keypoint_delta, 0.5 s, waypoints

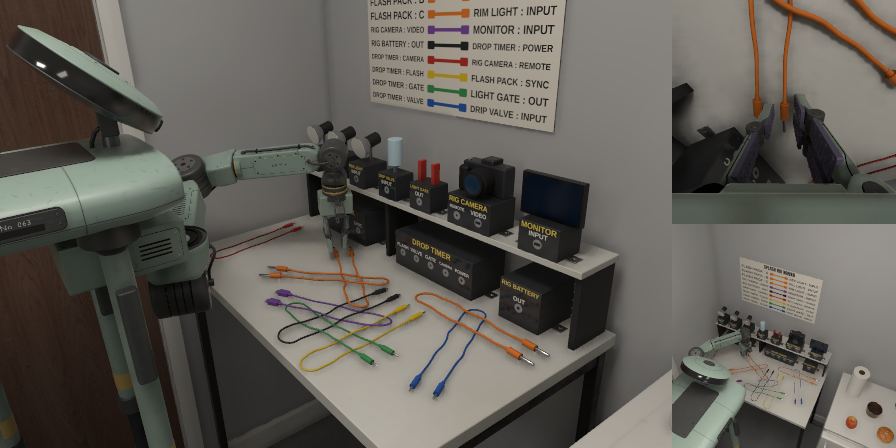R -31 581 1308, -2 99 10, -99 -1 -15, 25. Base. Camera 630, -2 37 93, 100 6 0

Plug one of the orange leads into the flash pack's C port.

R498533501501500500501500500 B500500500
